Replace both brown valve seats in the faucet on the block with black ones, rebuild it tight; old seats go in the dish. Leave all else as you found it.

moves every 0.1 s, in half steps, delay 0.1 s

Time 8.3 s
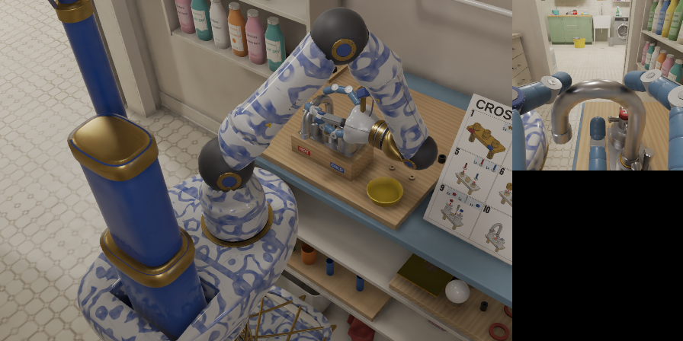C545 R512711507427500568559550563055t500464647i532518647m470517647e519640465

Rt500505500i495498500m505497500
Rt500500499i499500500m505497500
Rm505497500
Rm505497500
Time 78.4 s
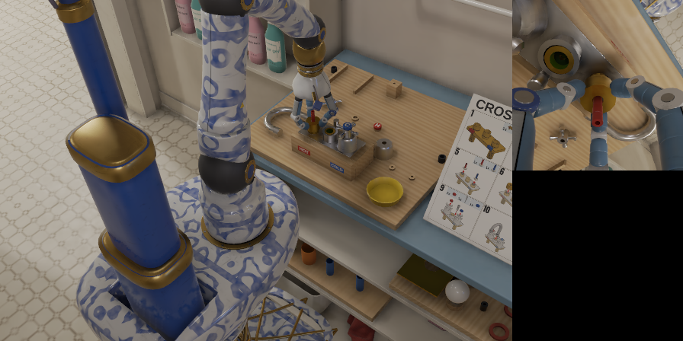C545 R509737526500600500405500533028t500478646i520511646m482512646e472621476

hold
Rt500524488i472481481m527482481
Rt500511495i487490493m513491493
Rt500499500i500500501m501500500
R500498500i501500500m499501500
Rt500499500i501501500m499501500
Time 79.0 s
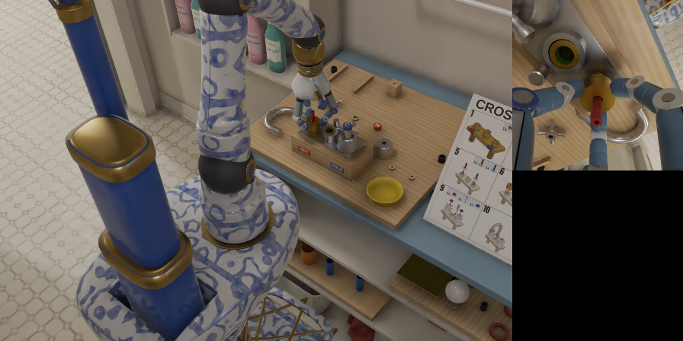C545 R509736526500600500405500530031t500476646i521511646m481513647e472621476

Rt500499499i501501499m499501499
Rt500497499i502501499m498501499
Ri503501500
Rt500499500i502501500m498501500
R500496500500532500500t500499501m497501501
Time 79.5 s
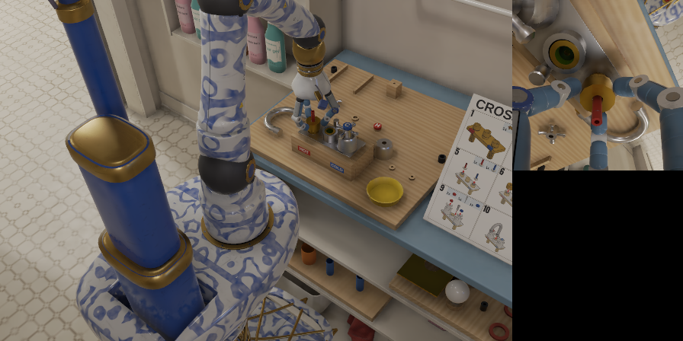C545 R509736526500600500405500530037t500473645i524513646m478514646e472621476

R500490500500578500500i501501501
R500490500501604501500t500499501
R500494500501610501500m499500500
R501498499500610500500m499500500
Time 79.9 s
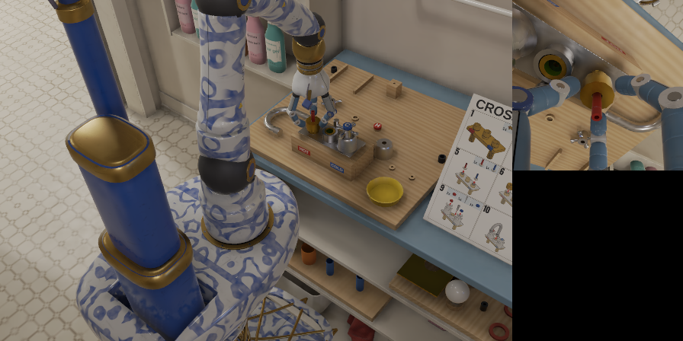C545 R509735526500600500439500579041t500472646i525514647m476515647e471620475

R500500500500608500500
R500500500500610500500
R500500500501610501500
R500500500501610501500
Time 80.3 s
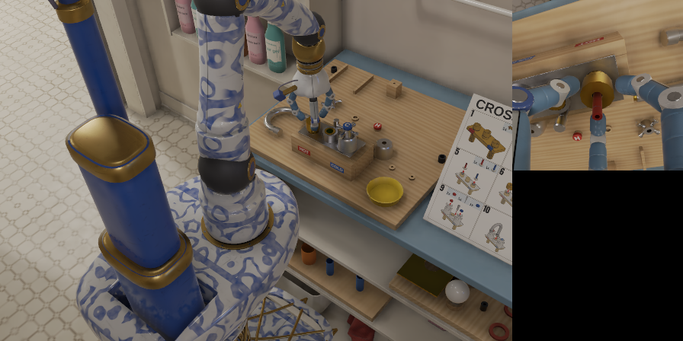C545 R509735526501600500518500598041t500471647i525514647m475515647e471620476

R500500500500610500500
R500500500500610500500
R500500500501610501500
R500500500501608501500
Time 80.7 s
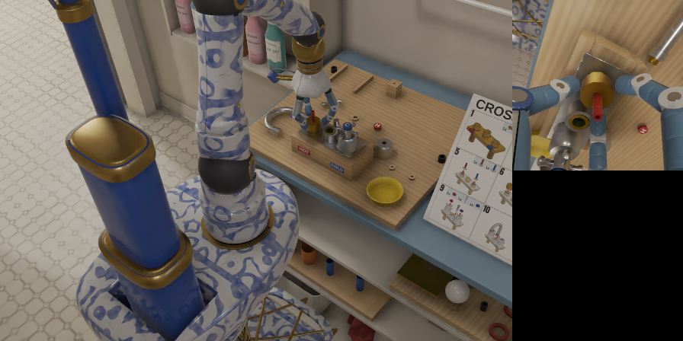C545 R509735526500600500586500552041t500471647i525514647m475515647e470621476

R500500500500608500500
R500498500500610500500
R500498500500610500500
R500500500500608500500
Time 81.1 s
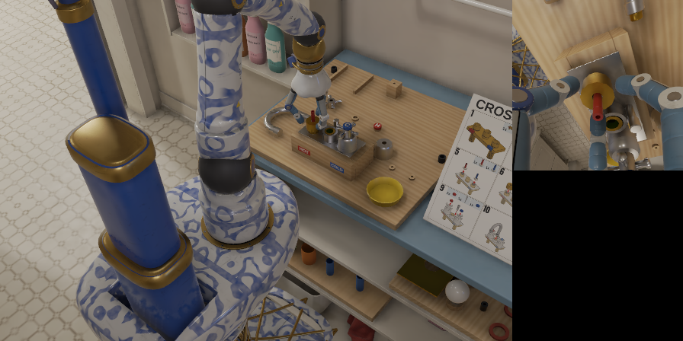C545 R509735526500600500596500471041t500471647i525514647m475515647e469621477

R500500500501608499500
R501500499501610499500e489500506
R500498500501610501500
R499500501501610501500
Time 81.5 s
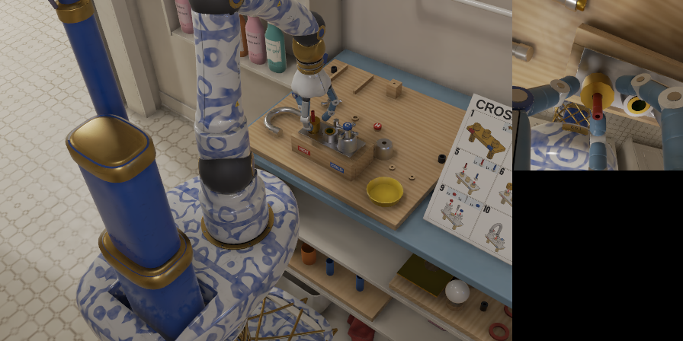C545 R509735526500600500542500409041t500471647i525514647m475515647e467621478

R501500499500610500500
R500504500500610500500
R500510500500608500500
R500508500500576500500
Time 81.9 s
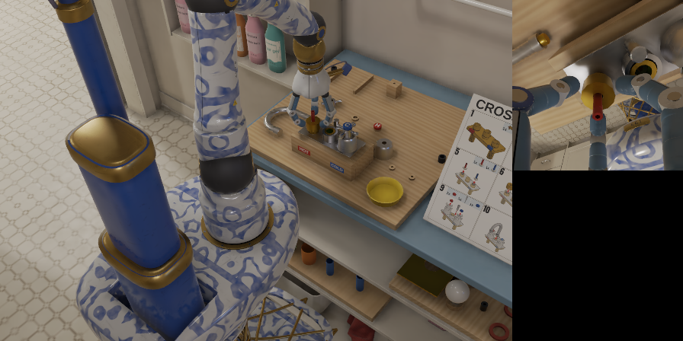C545 R509735526500600500460500408041t500471647i525514647m475515647e466621480

R500504500500532500500
hold
hold
Rt500501500i499499500m501499500
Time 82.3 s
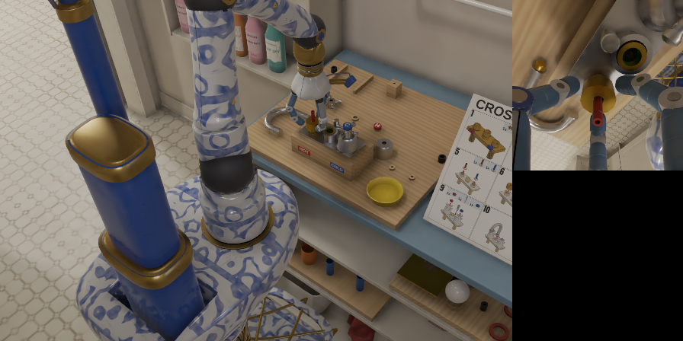C545 R509736526500600500439500421041t500472647i525514647m475515647e466621481

Rt500505500i495497500m504497500
hold
Rt500505500i495498500m504497500
Rt500505500i499500500m502499500
Rt500505498i492496497m507496497
